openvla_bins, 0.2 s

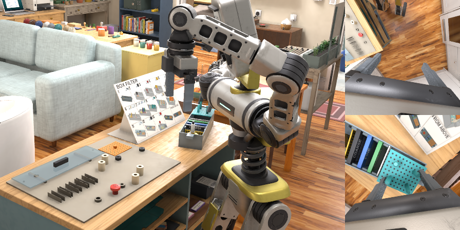R 166 -47 2283, -29 90 34, -42 -43 80, 85. L 15 -42 1146, -5 93 35, 37 35 -86, 110. Base. Camera 878, 5 -93 -35

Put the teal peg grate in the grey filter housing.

120 129 127 128 125 127 176 125 127 130 128 130 129 255 128 128 123
